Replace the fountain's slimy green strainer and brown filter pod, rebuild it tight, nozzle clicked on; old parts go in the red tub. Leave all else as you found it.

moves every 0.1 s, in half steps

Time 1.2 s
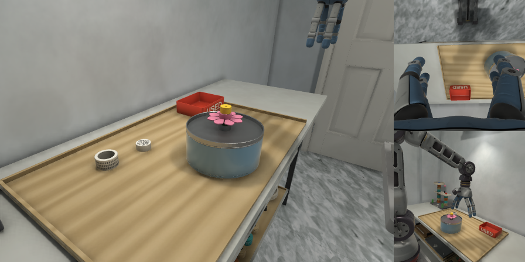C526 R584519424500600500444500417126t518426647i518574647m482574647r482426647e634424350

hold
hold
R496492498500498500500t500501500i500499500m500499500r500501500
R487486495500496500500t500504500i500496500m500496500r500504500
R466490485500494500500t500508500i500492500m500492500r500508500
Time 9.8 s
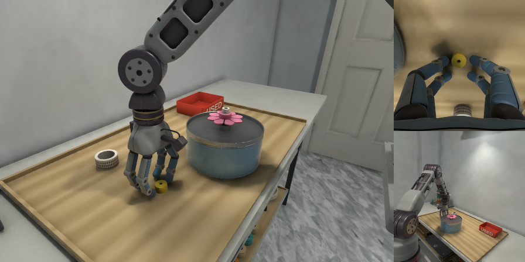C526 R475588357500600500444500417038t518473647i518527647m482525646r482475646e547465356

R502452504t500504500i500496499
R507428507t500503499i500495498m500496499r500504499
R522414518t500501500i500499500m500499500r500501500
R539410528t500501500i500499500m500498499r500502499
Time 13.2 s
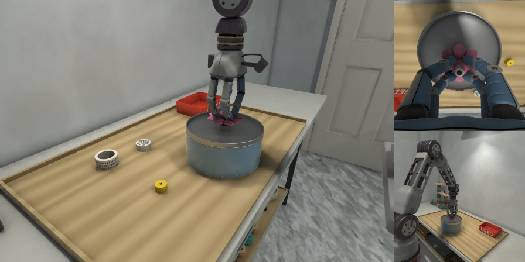C526 R516558389500600500444500417011t518487647i518514647m482513647r482487647e585435368

Rt500503499i500497499m500496499r500504499
R500500500t500505497i500492496m500491496r500508496
Rt500506496i500490495m500489495r500509495
Rm500490496r500508496
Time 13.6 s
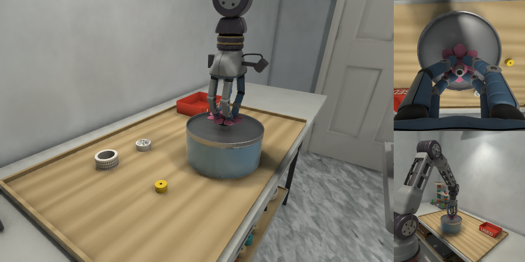C526 R516558389500600500444500417008t519488647i518513647m482511646r482490646e585435368

Rm500493497r500506497
R500488500t499505498i500492497r500506498
R500474500
R500452500
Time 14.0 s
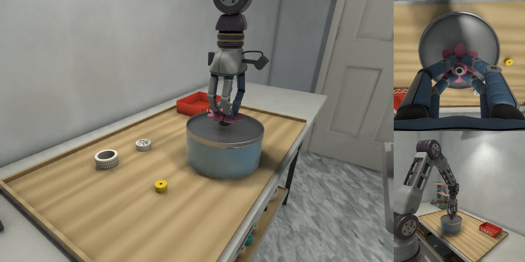C526 R516556389500600500444500417008t519489646i518512646m482510646r482490646e587435368

R500440498
R499440486
R493452471
R489478447
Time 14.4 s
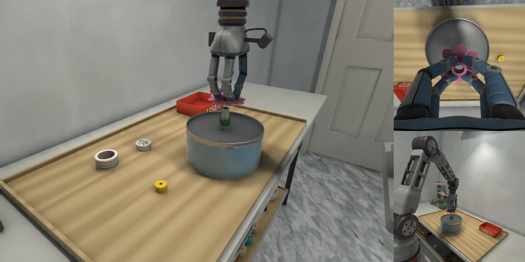C526 R516545386500600500444500417008t519488646i518512646m482510646r482490646e593432365

R485504423
R481530407
R478546400
R478554396500500500500
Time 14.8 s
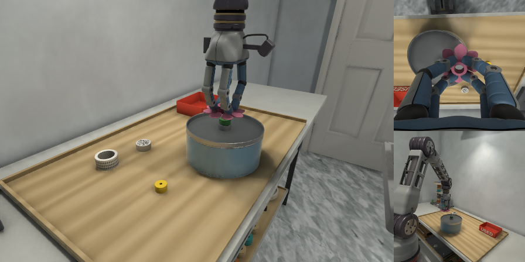C526 R512549369500600500444500417008t519488646i518512646m482510646r482490646e589433359

R478554396
R480560399
R481568407
R485580425
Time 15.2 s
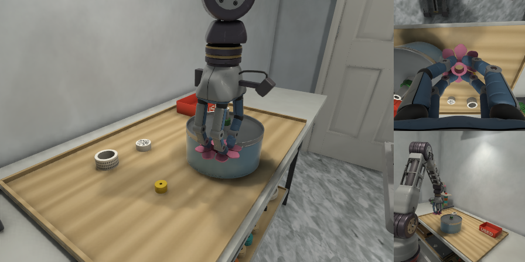C526 R509560351500600500444500417008t519488646i518512646m482510646r482490646e580437352

R489590447
R495600470
R499600488
R502580498
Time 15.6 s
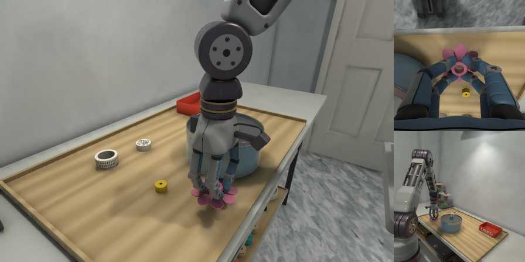C526 R507581341500600500444500417008t519488646i518512646m482510646r482490646e567446347

R500552502i500493497m500495498r500505498
R500526502t500502499i500497499m500498499r500502499
R498512500t500499500i500501500m500501500r500499500
hold
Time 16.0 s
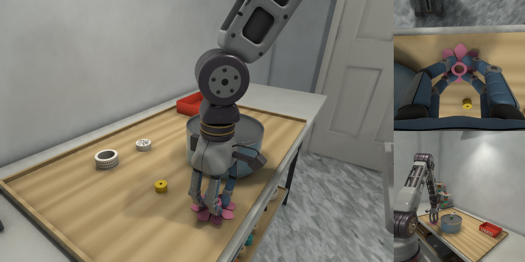C526 R507588341500600500444500417010t519488646i518513646m482511646r482489646e562449347

Rt500499500i500501500m500501500r500499500
Rt500499500i500501500m500501500r500499500
R500498500t500498500i500502500m500502500r500498500
Rt499493500i500506500m500508500r500492500
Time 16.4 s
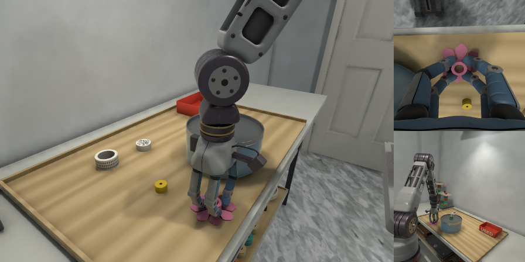C526 R507588341500600500444500417013t519486646i518515647m482512646r482487646e562449347

Rt499489500i500510500m500511500r500487500
Rt499492500i500508500m500509500r500490500
Ri500504500r500495500
R500492500
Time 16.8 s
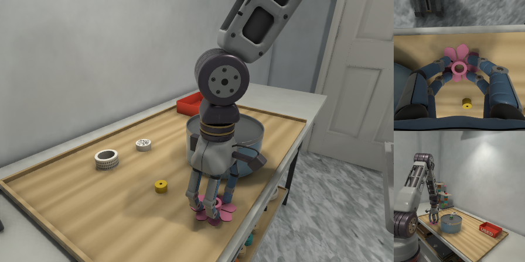C526 R507588341500600500444500417031t518476647i518524647m482522646r482477646e563449347

R500480500m500502500r500499500
R502456504500514500500t500498500i500502500m500503500r500498500
R505432506500536500500
R510416519500566500500
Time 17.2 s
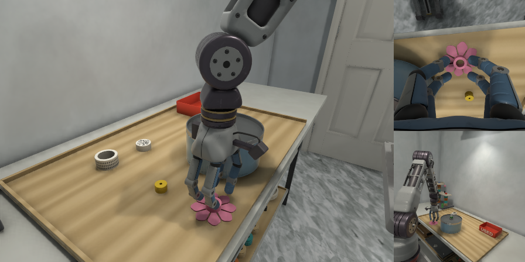C526 R507580342500600500436500423034t518475647i518525647m482525646r482475646e568445348

R513414535500592500500
R519418556500610500500
R525426574502614498500
R528438586502616498500
